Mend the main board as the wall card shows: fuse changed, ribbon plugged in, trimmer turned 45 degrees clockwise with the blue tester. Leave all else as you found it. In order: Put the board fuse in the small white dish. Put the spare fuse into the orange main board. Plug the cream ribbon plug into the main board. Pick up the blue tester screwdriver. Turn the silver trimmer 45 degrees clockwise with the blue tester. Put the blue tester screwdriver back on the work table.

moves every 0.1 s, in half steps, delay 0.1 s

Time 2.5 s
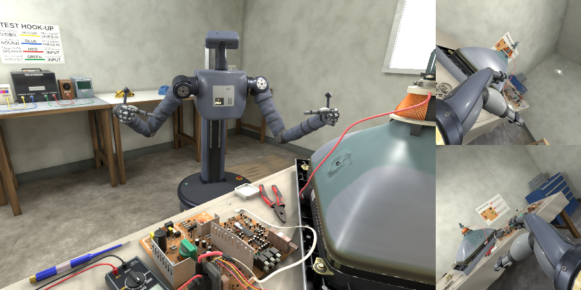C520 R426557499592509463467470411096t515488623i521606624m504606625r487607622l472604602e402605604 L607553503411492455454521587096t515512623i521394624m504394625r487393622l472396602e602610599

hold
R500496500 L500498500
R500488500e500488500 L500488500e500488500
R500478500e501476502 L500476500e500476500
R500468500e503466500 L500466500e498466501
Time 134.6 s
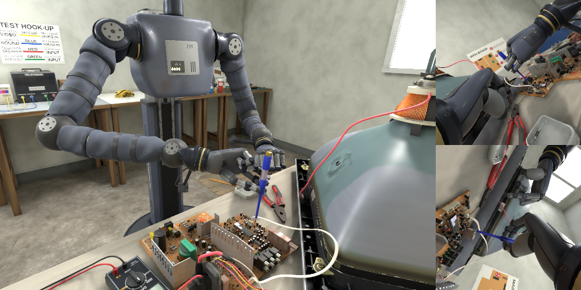C520 R526571376566521428574499567011t514536623i524561625m506564624r490543556l478542551e398549404 L536582403499571429501571571000t521456580i518453624m506456575r490460566l478461560e541567533

hold
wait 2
R497504497505502493500
R498508494513502487500
R496512495514500483500
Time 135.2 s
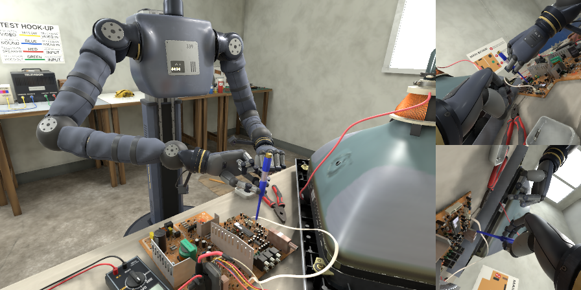C520 R526572376566521428574497567011t514536623i524561625m506564624r490543556l478542551e398550405 L536582402499571429501571571000t521456580i518453624m506456575r490460566l478461560e540567533

R496510495513500484500
R497508497508500491500
hold
hold
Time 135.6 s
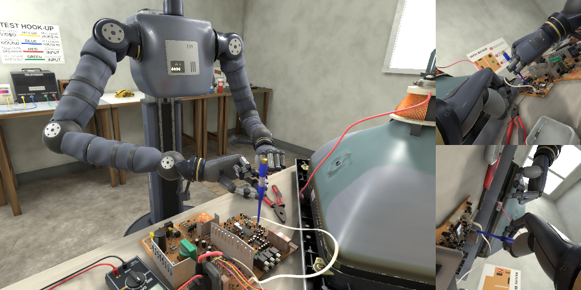C520 R525574375568520430573483566011t514536623i524561625m506564624r490543556l478542551e398553409 L536582402499571429501571571000t521456580i518453624m506456575r490460566l478461560e540567533

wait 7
R500500503
hold
R498502501
R500502500
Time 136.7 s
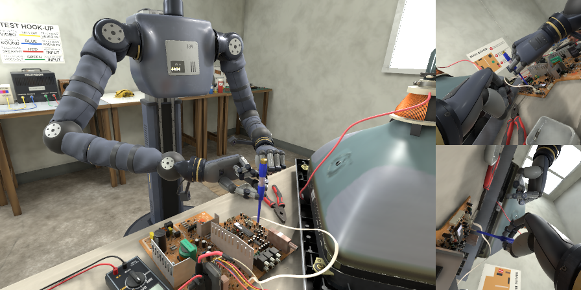C520 R525575375568520430573483566011t514536623i524561625m506564624r490543556l478542551e398553410 L536582402499571429501571571000t521456580i518453624m506456575r490460566l478461560e540567533

R500504500
R500504500
R500504500
hold
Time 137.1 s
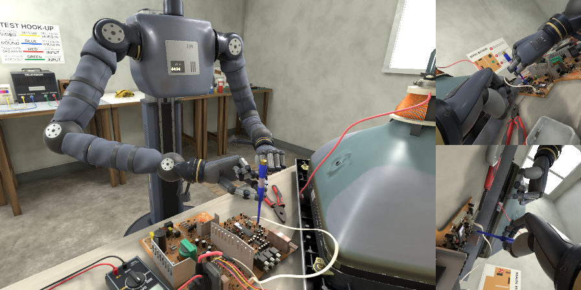C520 R525575375568520430573483566011t514536623i524561625m506564624r490543556l478542551e398554410 L536582402499571429501571571000t521456580i518453624m506456575r490460566l478461560e540567533

hold
R500498500
R500494500
R500494500
hold
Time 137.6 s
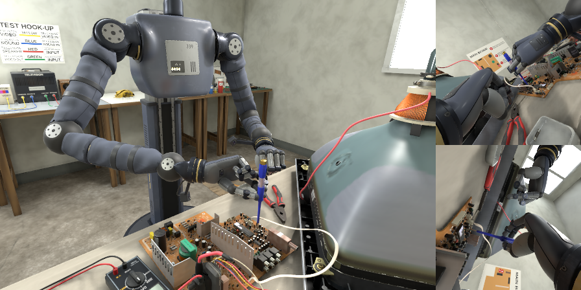C520 R525575376568521430573483566011t514536623i524561625m506564624r490543556l478542551e398554410 L536582402499571429501571571000t521456580i518453624m506456575r490460566l478461560e540567533

R500498500
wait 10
R498500501
R498502501
hold
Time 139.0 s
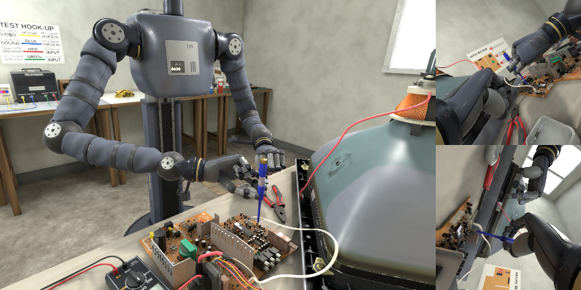C520 R525575376568520430573483566011t514536623i524561625m506564624r490543556l478542551e398553410 L536582402499571429501571571000t521456580i518453624m506456575r490460566l478461560e540567533

R500504500
R500506500
R500506500
R500506500
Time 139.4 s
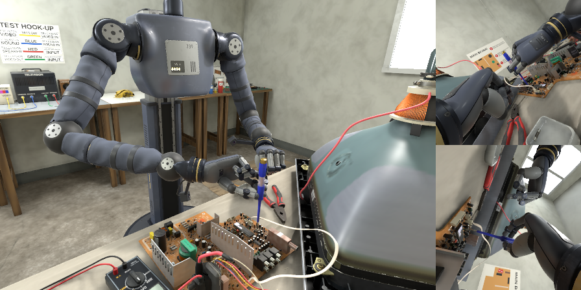C520 R525575376568520430573483566011t513537623i524561625m506565624r490543556l478542551e398554410 L536582403499571429501571571000t521456580i518453624m506456575r490460566l478461560e540567533

hold
hold
R499500498
R499496498
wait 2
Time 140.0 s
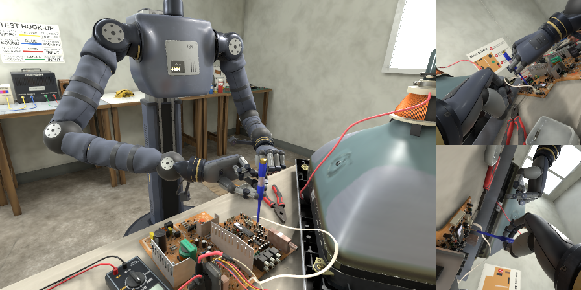C520 R525575376568520430573483566011t514536623i524561625m506564624r490543556l478542551e398554410 L536582402499571429501571571000t521456580i518453624m506456575r490460566l478461560e540567533

R501498502
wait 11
R500502500
R500504500
R498504501
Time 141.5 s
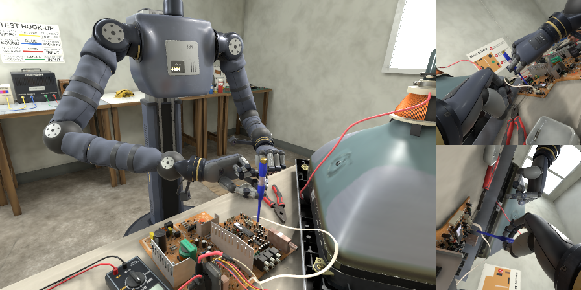C520 R525574376568520430573483566011t514536623i524561625m506564624r490543556l478542551e398554410 L536582402499571429501571571000t521456580i518453624m506456575r490460566l478461560e540567533

R497506500
R499508498
hold
hold
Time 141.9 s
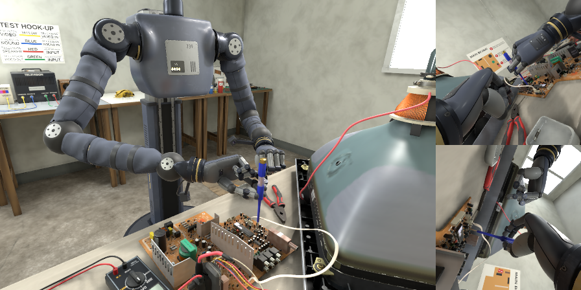C520 R525575376569520430573483566011t513537623i524561625m506565624r490543556l478542551e398554410 L536582403499571429501571571000t521456580i518453624m506456575r490460566l478461560e540567533

hold
R500502500
R500498500
R499496498
hold
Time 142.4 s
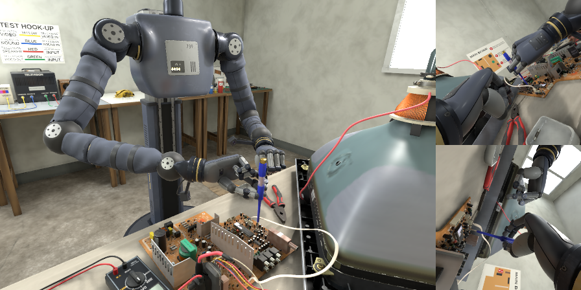C520 R525575376568520430573483566011t514536623i524561625m506564624r490543556l478542551e398554410 L536582402499571429501571571000t521456580i518453624m506456575r490460566l478461560e540567533

R500498500
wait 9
R498500501
R498502501
hold
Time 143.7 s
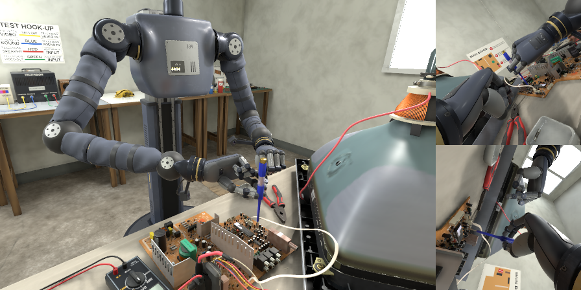C520 R525574376568520430573483566011t514536623i524561625m506564624r490543556l478542551e398553410 L536582402499571429501571571000t521456580i518453624m506456575r490460566l478461560e540567533

R500504500
hold
R500506500
R500508500
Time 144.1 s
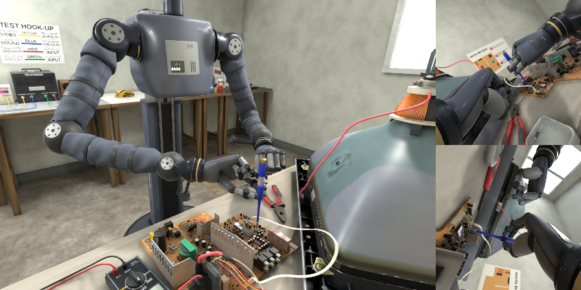C520 R525575376568520430573483566011t513537623i524561625m506565624r490543556l478542551e398554410 L536582403499571429501571571000t521456580i518453624m506456575r490460566l478461560e540567533

hold
hold
R499502498
R500498500
R500498500
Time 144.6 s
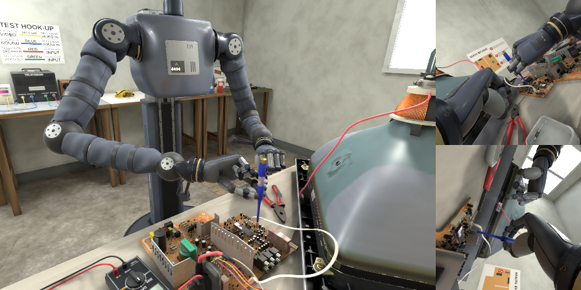C520 R525575376568520430573483566011t513537623i524561625m506565624r490543556l478542551e398554410 L536582403499571429501571571000t521456580i518453624m506456575r490460566l478461560e540567533

R500498500
hold
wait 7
R502500499
R503500497
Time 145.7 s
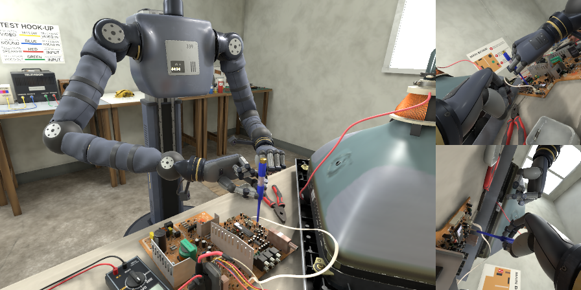C520 R525574376568520430573483566011t514536623i524561625m506564624r490543556l478542551e398554410 L536582402499571429501571571000t521456580i518453624m506456575r490460566l478461560e540567533

R503500497
R502502499
R500504500
hold
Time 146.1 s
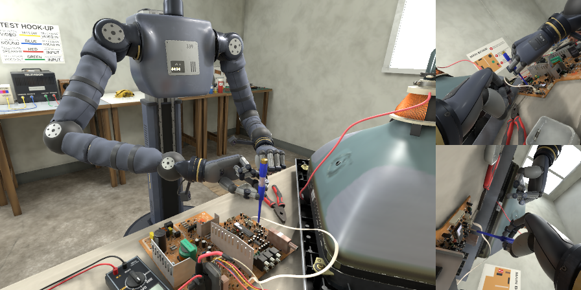C520 R525575375568520430573483566011t514536623i524561625m506564624r490543556l478542551e398554410 L536582402499571429501571571000t521456580i518453624m506456575r490460566l478461560e540567533

R500506500
hold
R499506498
hold
